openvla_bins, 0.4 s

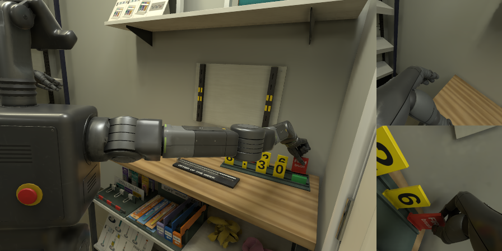R 510 160 897, 51 86 5, 47 -33 82, 0, tips 15 37 124, 17 53 125, 6 43 69, -10 40 61, -21 39 55. L -638 -190 975, 74 51 43, 34 27 -90, 96, tips 15 12 123, 21 -106 124, 4 -106 125, -13 -107 122, -28 -104 102. Base. Camera 1308, 5 -96 -27

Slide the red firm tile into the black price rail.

85 82 97 128 129 130 0 128 128 128 128 128 128 128 128 126 128 129 126 127 128 127 128 128 127 128 128 128 255 128 128 128 128 128 128 128 128 128 128 128 128 128 128 128 128 128 128
